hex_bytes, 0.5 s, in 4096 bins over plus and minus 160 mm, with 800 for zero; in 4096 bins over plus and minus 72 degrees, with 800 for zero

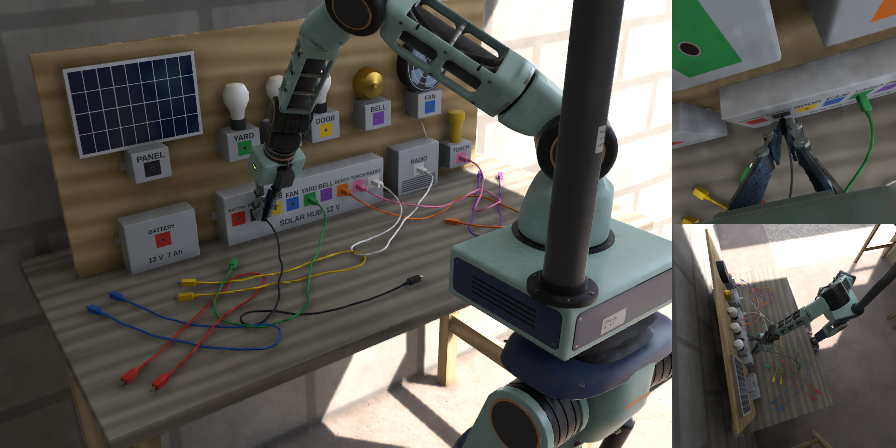R -175 604 1361, -28 86 42, 84 1 54, 11. Base. Camera 684, -1 43 90, 100 3 0

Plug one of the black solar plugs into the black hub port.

8A97FF868800800800FFF7FC800800
